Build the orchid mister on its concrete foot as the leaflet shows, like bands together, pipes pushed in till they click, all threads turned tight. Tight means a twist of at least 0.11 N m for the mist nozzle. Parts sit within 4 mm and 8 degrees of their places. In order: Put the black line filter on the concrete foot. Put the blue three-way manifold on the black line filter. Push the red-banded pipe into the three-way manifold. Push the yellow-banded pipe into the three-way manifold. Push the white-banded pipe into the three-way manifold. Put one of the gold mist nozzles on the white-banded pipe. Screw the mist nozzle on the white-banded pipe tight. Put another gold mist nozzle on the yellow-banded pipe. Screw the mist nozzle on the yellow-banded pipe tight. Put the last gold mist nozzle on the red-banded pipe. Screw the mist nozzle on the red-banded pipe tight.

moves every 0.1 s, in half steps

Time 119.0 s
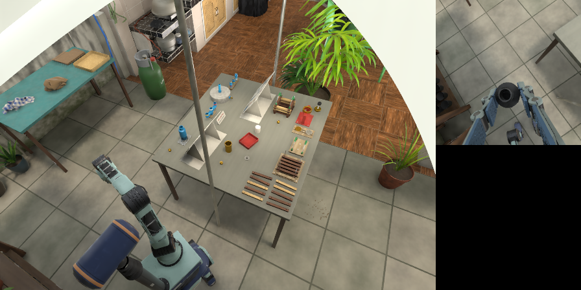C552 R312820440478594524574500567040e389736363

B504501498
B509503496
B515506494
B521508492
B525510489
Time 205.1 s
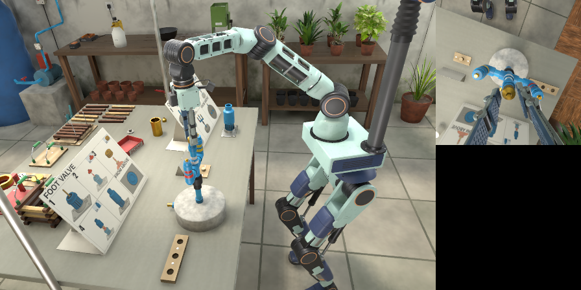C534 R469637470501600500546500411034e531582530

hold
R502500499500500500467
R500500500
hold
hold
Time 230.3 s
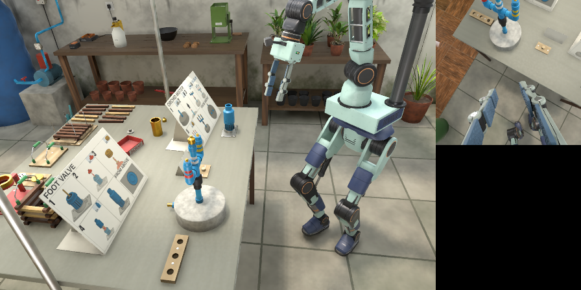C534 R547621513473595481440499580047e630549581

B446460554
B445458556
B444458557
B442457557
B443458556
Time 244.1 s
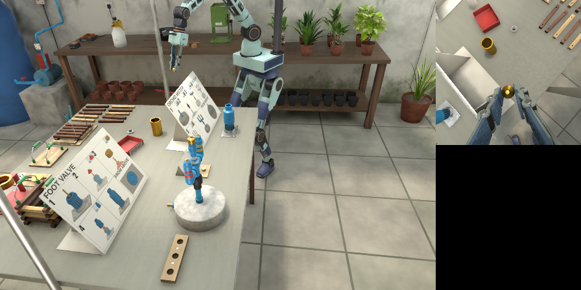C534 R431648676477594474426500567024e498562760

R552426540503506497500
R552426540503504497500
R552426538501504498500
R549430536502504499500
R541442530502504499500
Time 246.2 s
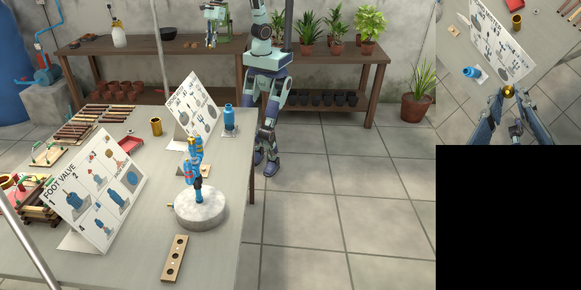C534 R482622678480595474420500561024e547549770

R501498502 B461531566
B461531567
B463529564
B465528559
B470524552
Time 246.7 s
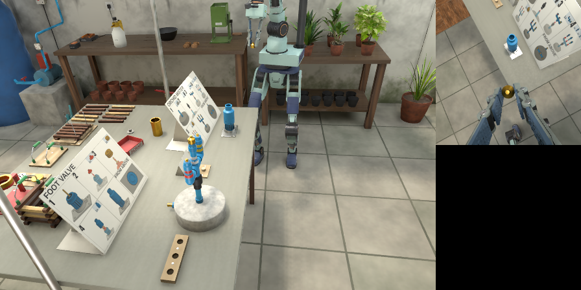C534 R543622669487595470407499537024e577549774

B477519542
B484514530
B491508516
R498502499499498498500 B498504507
B508505510
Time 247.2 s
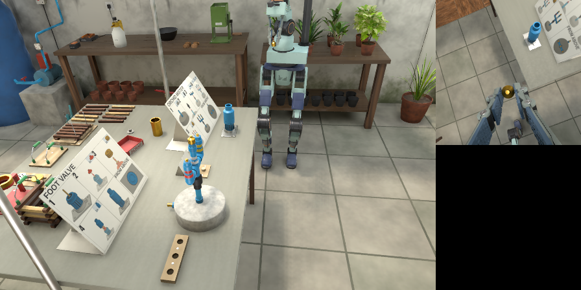C534 R565622670491594468404500527024e589549778

B520512523
B531520537
B539526548
B544530555
B549534561
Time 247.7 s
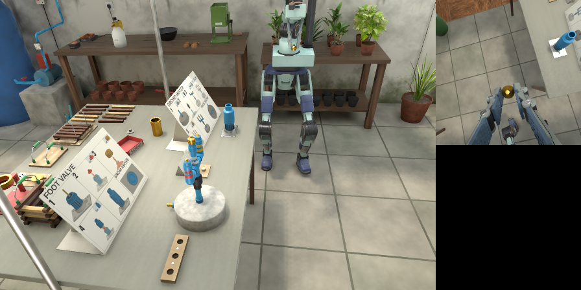C534 R587622650496594467401500514024e600549756

B550535562
B549535563
B545532558
B539527549
B531521539
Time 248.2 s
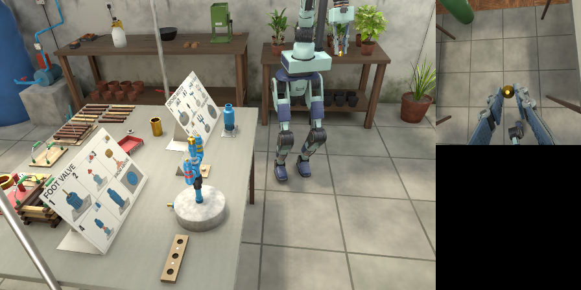C534 R636622620502595468400500491024e622549728

B522514528
R499498502 B511507515
B504502503
B504501495
B508504491
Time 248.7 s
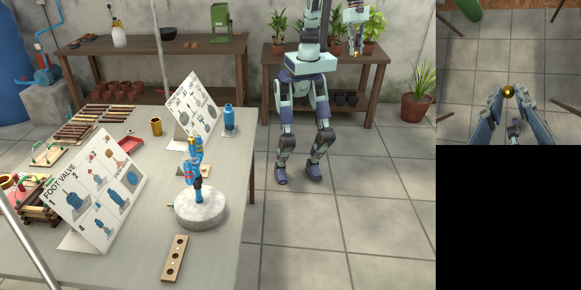C534 R651622614505594467401500485024e628549722

B514507488
B519509484
B523511480
B527512476
B531514472
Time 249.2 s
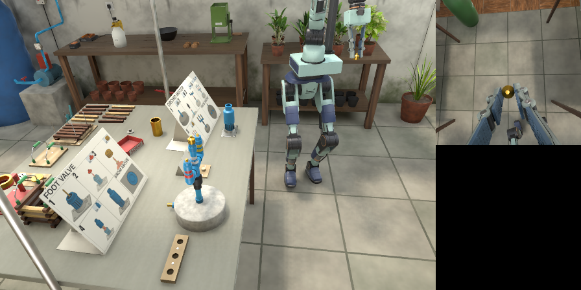C534 R648622603503594467400500492024e633549712

B535516469
B539518466
B542519463
B545520459
B549522456
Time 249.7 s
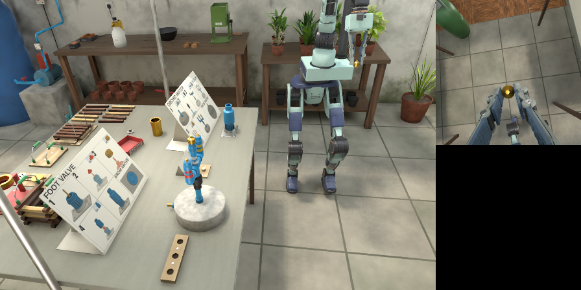C534 R640622581498594467400500505024e640549691

B553523453
B556524450
B557525449
B559526447
B561527446
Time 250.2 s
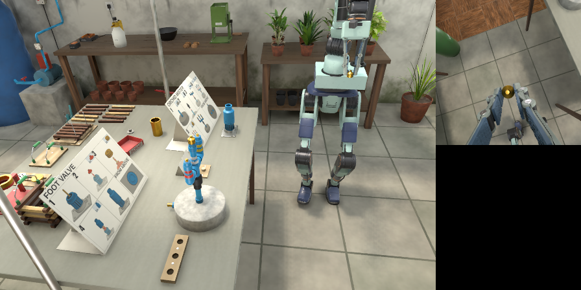C534 R624622553492594468403500524024e645549661

B563527444
B565528442
B567528441
B567529441
B568529440
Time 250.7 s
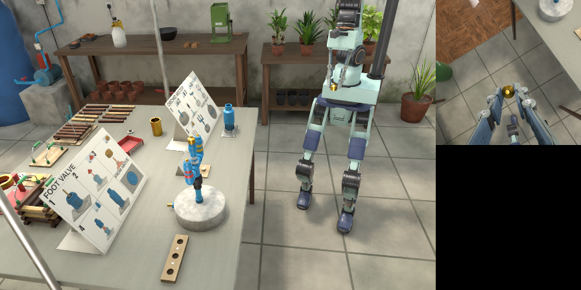C534 R599622524485594471411500545024e643549625

B567529440
B567529440
B567529440
B566528441
B566528442
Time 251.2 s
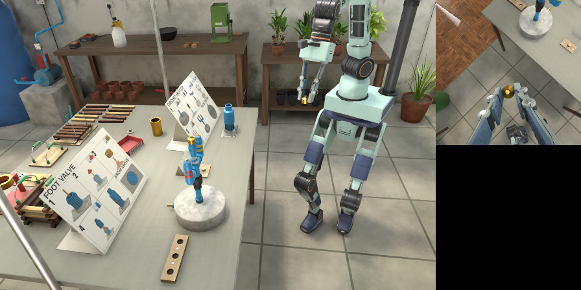C534 R567622502479594475424500565024e634549590

B564527443
B562526445
B560526447
B557526449
B555525450
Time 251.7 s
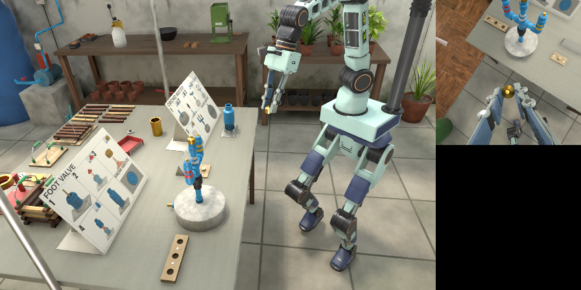C534 R533622488474594480439500579024e617549560

B552523453
B550522455
B546520459
B543519462
B540518465
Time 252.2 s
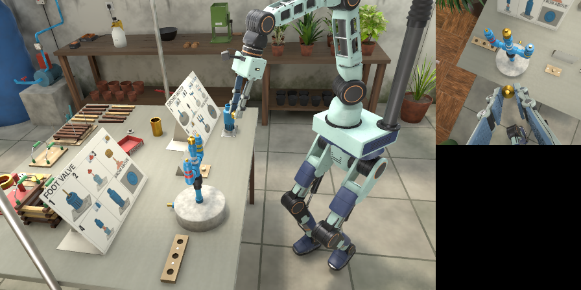C534 R508622483471594484452500588024e600549539

B536517468
B532515471
B527513475
B523511479
B519509483
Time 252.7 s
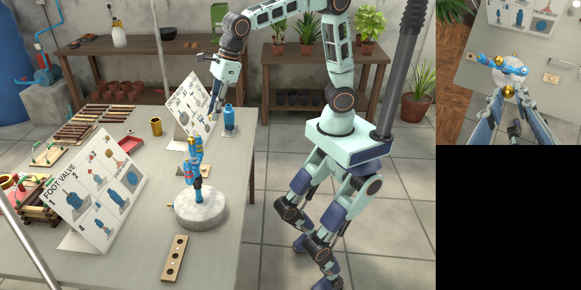C534 R488622481470594488462500593024e588549528

B515507487
B510505490
B505503495
hold
hold
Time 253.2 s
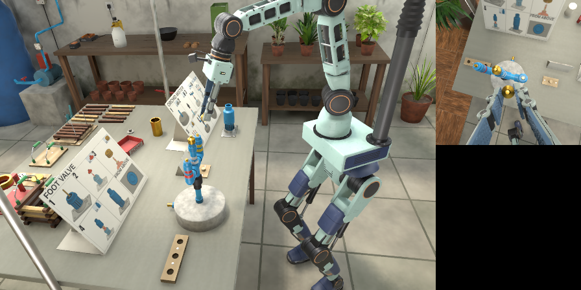C534 R483622481469594489465500594024e584549525

hold
hold
R485516512501504502500
R469530525499508502500
R464534528497510503500
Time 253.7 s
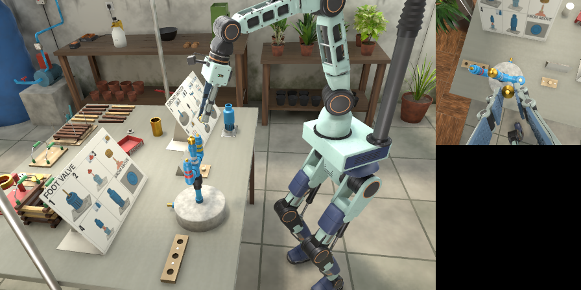C534 R480625483468594489468500595024e583550525

R468530527499510502500
R477524523499506502500
R481518515499504502500
R490510509501504502500
hold
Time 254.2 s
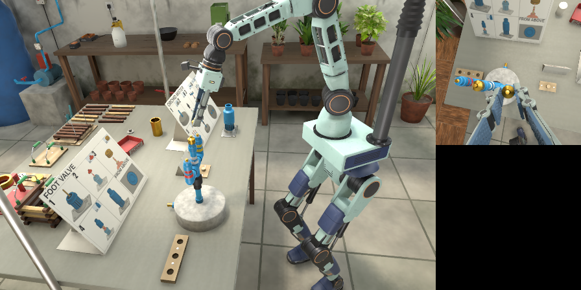C534 R474631489466593490474501596024e579551526

hold
hold
hold
hold
R502516501500500500490
R502532501
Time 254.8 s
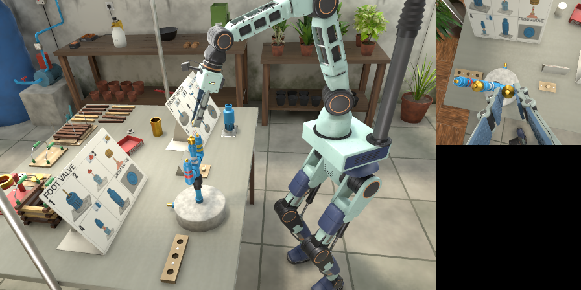C534 R474632489466593490474501597024e579551526

R501536502
R501532502
R500526500
R502520499
R502514499
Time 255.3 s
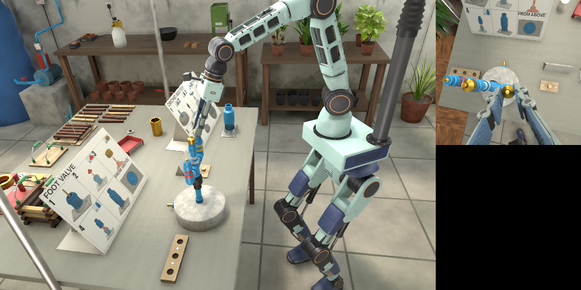C534 R474641489466593490474501597024e577551526

R500510500
hold
R500502500499498498500
hold
hold
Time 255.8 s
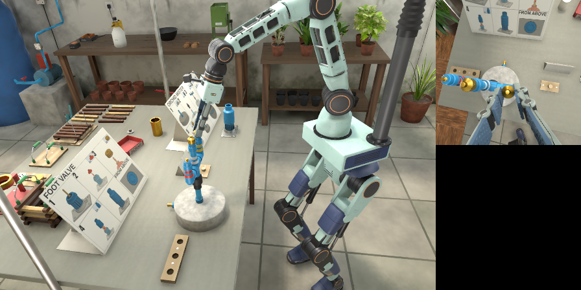C534 R474642489466593490473501596024e576552526

R500504500500516500500
R499504498500534500500
R499504498500546500500
R499504498499556498500
R499504496499564498500
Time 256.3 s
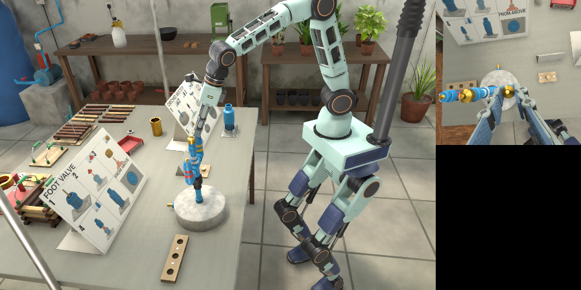C534 R474642489464593499500501600024e576552523

R499506496500568500500
R499506496500568500500
R499506496499568498500
R497506497499568498500
R497506497500564500500
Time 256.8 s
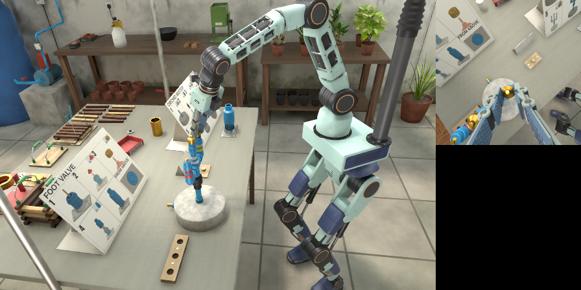C534 R474642488473593523564500577024e567556514

R499506498500558500500
R499506498498550501512
R499506498498530501500
hold
R500498500500502500500
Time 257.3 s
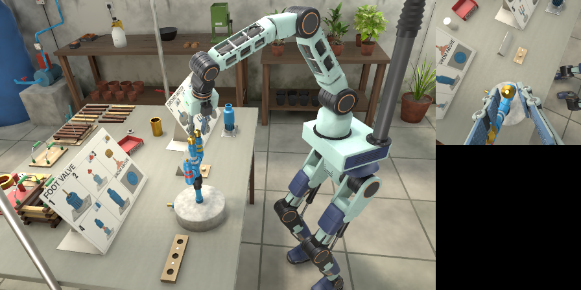C534 R473643487482593531587501549036e561561509

R500498500498500499500
R499500502488500493500e489502522
R497500505478500487500
R496500507471500483500
R497500503471500483500
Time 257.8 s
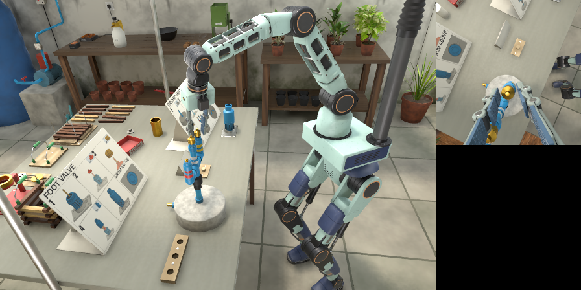C534 R473642488490598517587500549036e558562514

R497498503473500484500
R497498503475498486500
R499500502485500492500
hold
hold
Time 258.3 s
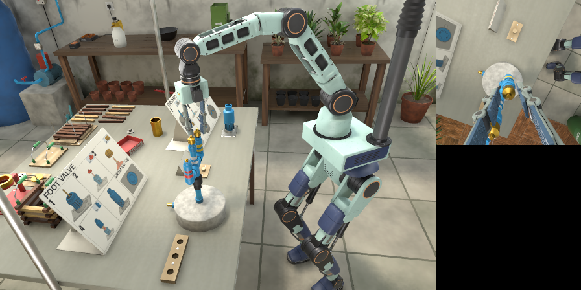C534 R472642489500600500587500549036e554563519

R500500500
R500500500500492500497
R500500500500454500500
R501502502500414500500
R501502502500396500500
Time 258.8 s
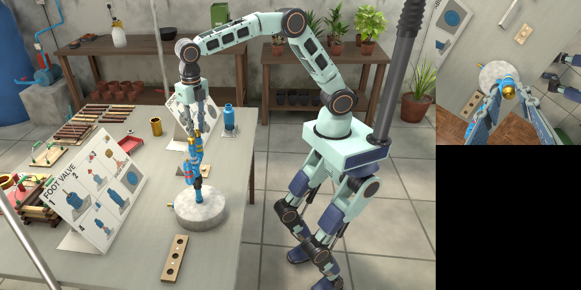C534 R473642489500600500565500576033e554564521

R500500500500394500500
R500500500500392500500
R498500501500392500500
R500500500500392500500e490506523
R500500500500392500500
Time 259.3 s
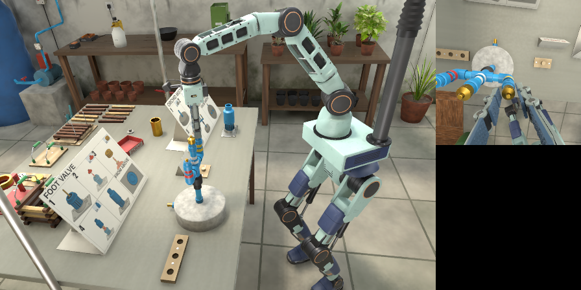C534 R472642488500600500469500595033e552565526

R501500502500392500500
R499500498500392500500
R500502500500392500500
R500502500500392500500
R500500500500392500500e488512524
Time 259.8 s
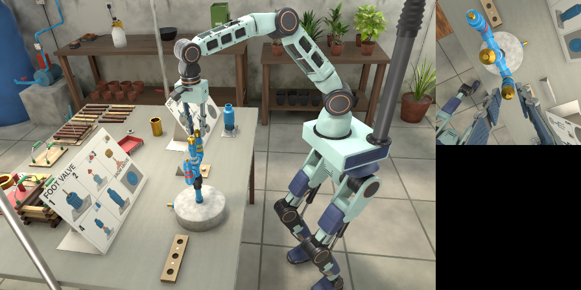C534 R472642489500600500405500532033e549567531

R500500500500394500500
R501500502500394500500
R502500499500392500500
R500500500500392500500
R498500501500392500500e483518523
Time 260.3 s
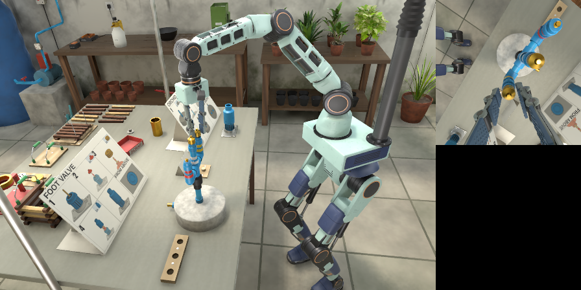C534 R473642489500600500431500427033e546570536

R500502500500392500500
R500502500500394500500
R501500498500392500500
R500500500500402500500
R500500500500438500500
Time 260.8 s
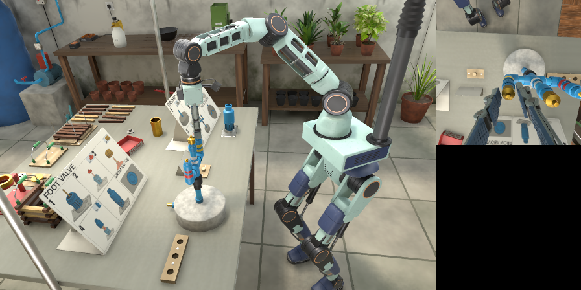C534 R473642488500600501516501401033e542575542

R500500500
hold
R501500502499500498467
hold
hold
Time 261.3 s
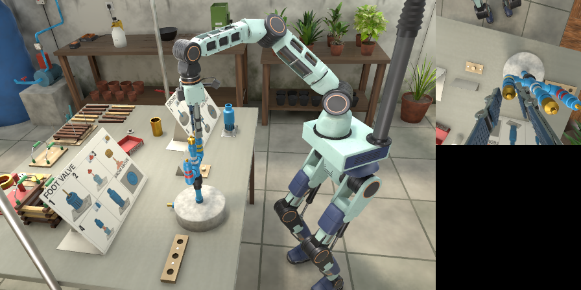C534 R472642489501600500534500406026e542575542

hold
R500500500
hold
R500500500500508500500
R500500500501546502500e503496497
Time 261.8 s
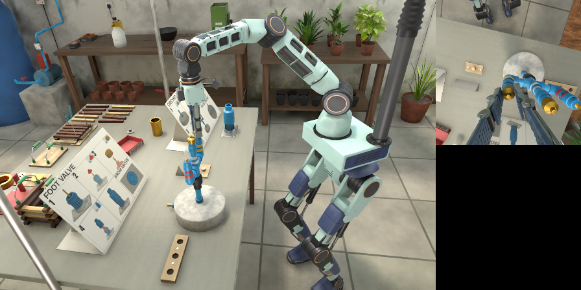C534 R473642489501600500532500405024e542575542

R500500500501584502500
R500500500500600500500
R498500501500604500500
R500500500502606499500
R500500500502604499500
